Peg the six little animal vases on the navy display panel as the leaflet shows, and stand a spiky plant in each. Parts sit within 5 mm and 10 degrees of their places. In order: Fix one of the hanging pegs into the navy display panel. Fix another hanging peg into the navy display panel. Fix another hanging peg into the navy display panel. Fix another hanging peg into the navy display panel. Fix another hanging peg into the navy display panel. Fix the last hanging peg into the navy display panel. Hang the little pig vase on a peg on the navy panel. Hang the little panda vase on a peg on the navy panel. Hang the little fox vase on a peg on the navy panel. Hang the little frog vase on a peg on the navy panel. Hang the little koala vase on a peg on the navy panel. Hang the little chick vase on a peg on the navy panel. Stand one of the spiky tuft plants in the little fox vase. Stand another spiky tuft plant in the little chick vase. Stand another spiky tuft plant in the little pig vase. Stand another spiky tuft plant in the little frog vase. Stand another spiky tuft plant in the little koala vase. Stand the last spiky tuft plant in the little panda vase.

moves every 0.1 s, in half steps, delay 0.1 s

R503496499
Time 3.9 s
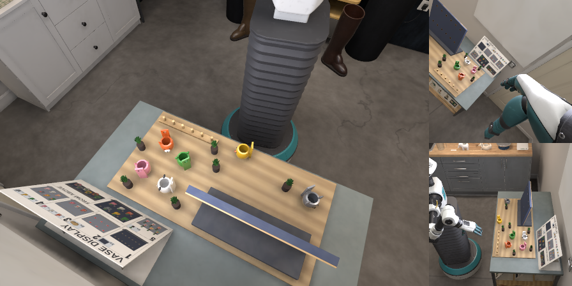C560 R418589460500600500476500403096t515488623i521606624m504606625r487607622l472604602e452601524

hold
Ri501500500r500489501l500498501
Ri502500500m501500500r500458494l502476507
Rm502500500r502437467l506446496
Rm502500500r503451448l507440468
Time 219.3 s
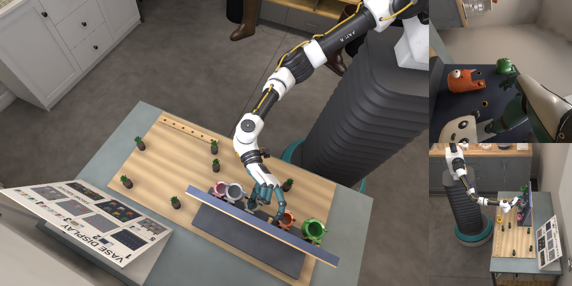C560 R534687302483547414568442455087t515496625i524597626m506598625r490540566l478539560e567653417

R507492514
hold
R505496502
hold
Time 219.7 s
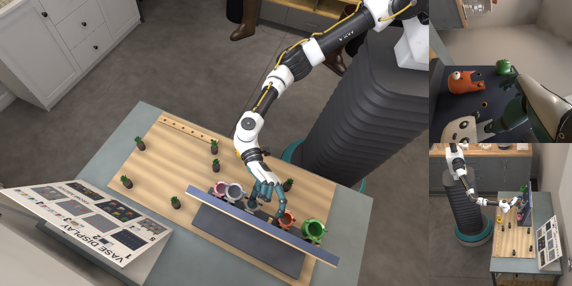C560 R534687304483547413568442455086t515497625i524597626m506598625r490540566l478539560e566652419

R506496501500498500500
R513494510501494503500
R527490519501490507500
R544488520501482512500
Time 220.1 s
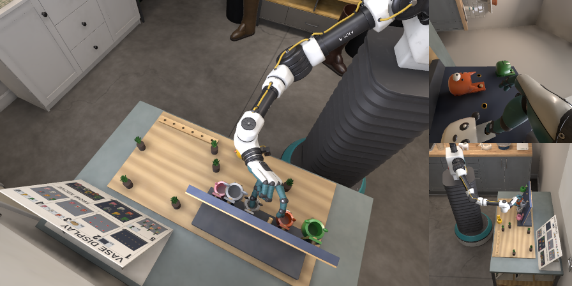C560 R536687305485547413569442456086t515497625i524597626m506598625r490540566l478539560e566652420

R559488516502474514500
R567490513503468517500
R569490512503466517500
R569490512503468517500
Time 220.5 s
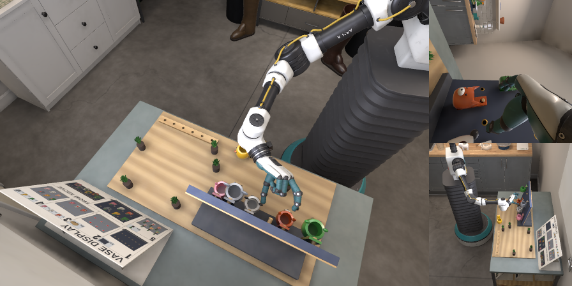C560 R549685308497548412583452471086t515497625i524597626m506598625r490540566l478539560e565652424

R569490512503468517500
R571490512503468517500
R571490512502468516500
R570490514502468516500
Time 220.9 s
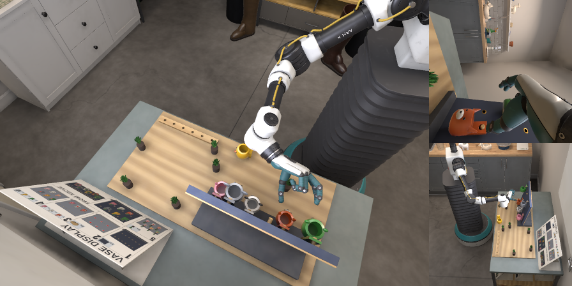C560 R563684311510550414592463490086t515497625i524597626m506598625r490540566l478539560e566653424

R570490516502468516500
R563490515502472514500
R553492513503476512500
R532494508501486507500
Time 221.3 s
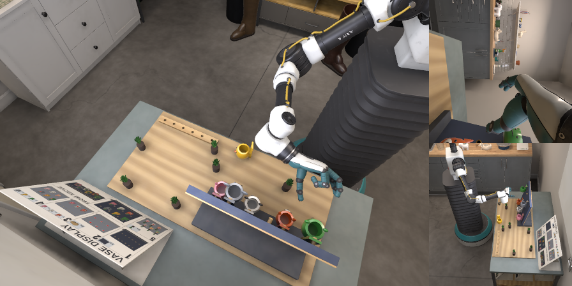C560 R576683314521552418596473508086t515497625i524597626m506598625r490540566l478539560e567654424

R514494502
R504496502500498500500
hold
hold
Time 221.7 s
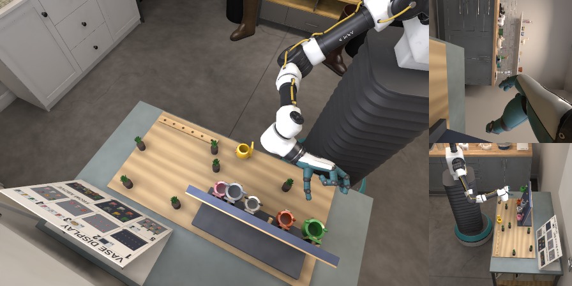C560 R580682315525554419596476514086t515497625i524597626m506598625r490540566l478539560e568655423

R503498499
hold
hold
B499498501
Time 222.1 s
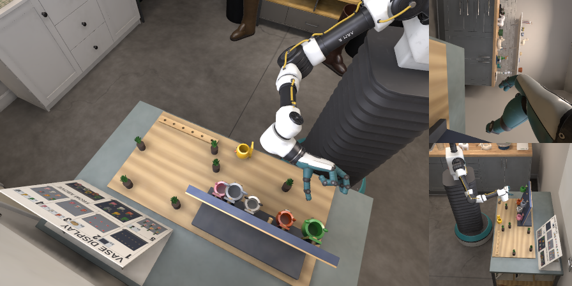C560 R580682314525554420596476514086t515497625i524597626m506598625r490540566l478539560e568655422

B497494503
B496491505
B494489506
B493486507
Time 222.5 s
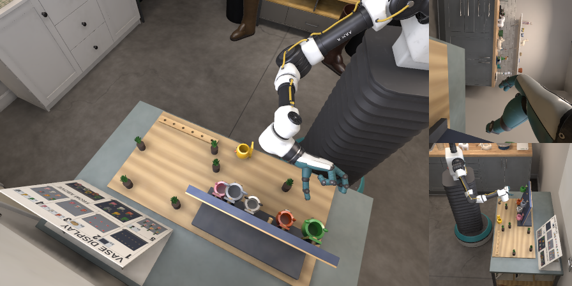C560 R579682315526554420596476515086t515497625i524597626m506598625r490540566l478539560e566655423

B491483508
B490480509
B489478511
B488476512
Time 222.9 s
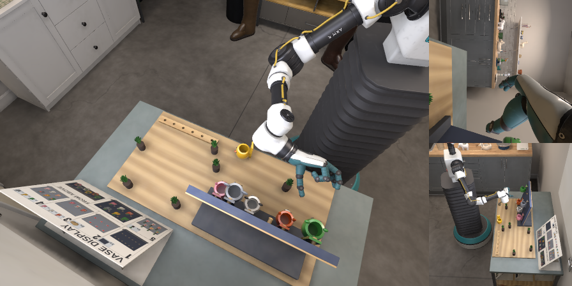C560 R574682318529554421595476518086t515497625i524597626m506598625r490540566l478539560e558655426

B487474513
B486471514
B485468516
B484467517
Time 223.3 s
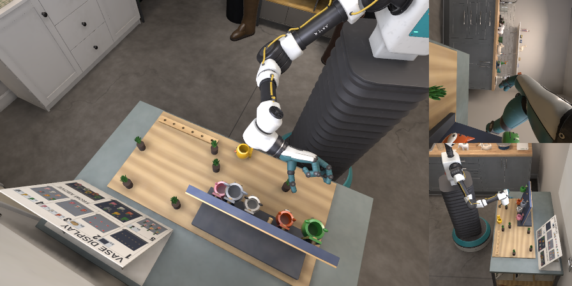C560 R569682322531554422595476521086t515497625i524597626m506598625r490540566l478539560e550655428

B483466517
B482464517
B482462519
B482462519
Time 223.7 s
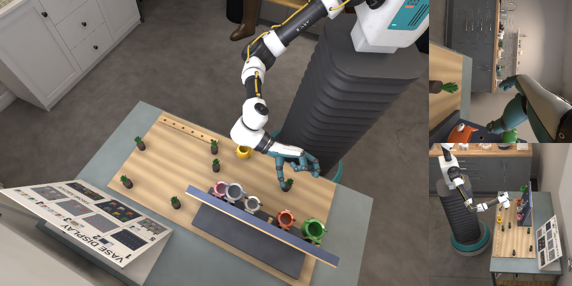C560 R560682327535554423593476526086t515497625i524597626m506598625r490540566l478539560e537655432

B481461519
B480460520
B480458521
B480459520
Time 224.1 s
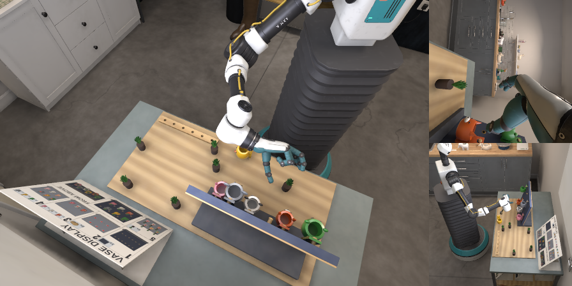C560 R550682332541554426591476532086t515497625i524597626m506598625r490540566l478539560e517655435

B480459520
B480459521
B480459520
B481460520
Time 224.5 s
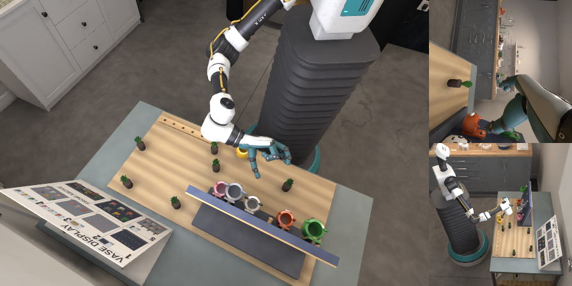C560 R540682336545554429589476538086t515497625i524597626m506598625r490540566l478539560e501655438

B481460520
B481461519
B482462518
B482464518
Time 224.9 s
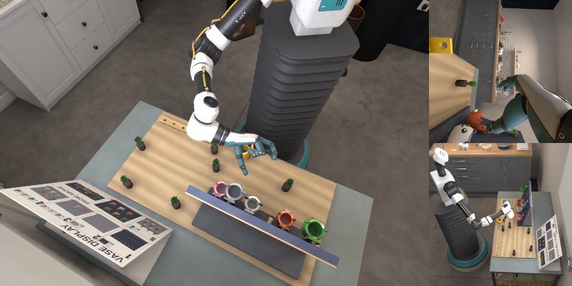C560 R530682339549554431587476543086t515497625i524597626m506598625r490540566l478539560e486655439

B483465518
B484467517
B485469515
B486471514
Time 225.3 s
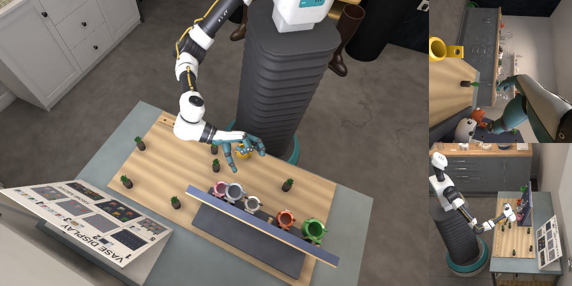C560 R522682342552554434585476547086t515497625i524597626m506598625r490540566l478539560e475655439

B486472514
B487475513
B489478511
B491480509
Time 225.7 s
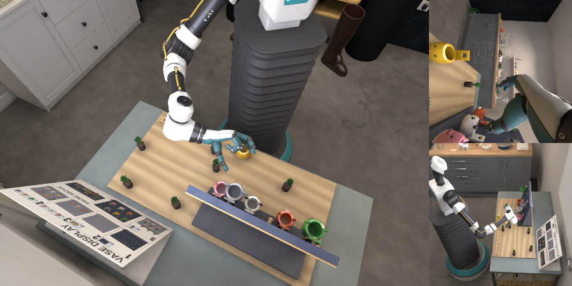C560 R515682343555554436583476550086t515497625i524597626m506598625r490540566l478539560e464655438

B492483508
B493486507
B494489506
B495491505
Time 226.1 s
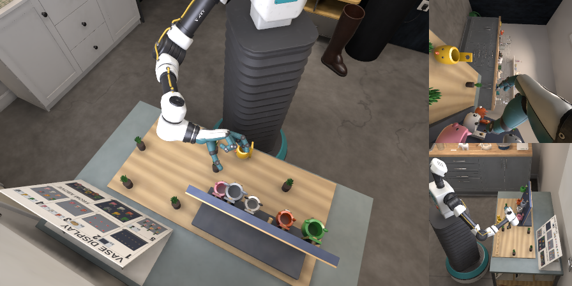C560 R511682344556554437582476552086t515497625i524597626m506598625r490540566l478539560e456656438

B497494503
B499497501
hold
hold
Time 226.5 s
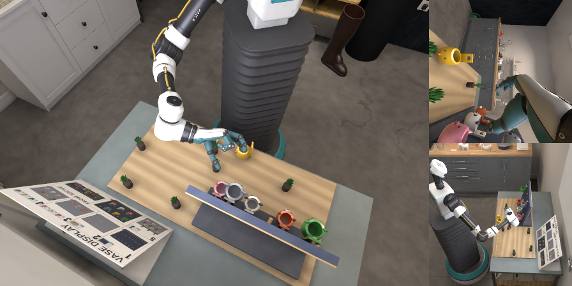C560 R510682344557554437581476553086t515497625i524597626m506598625r490540566l478539560e455656438

hold
hold
hold
R502504514498494504500
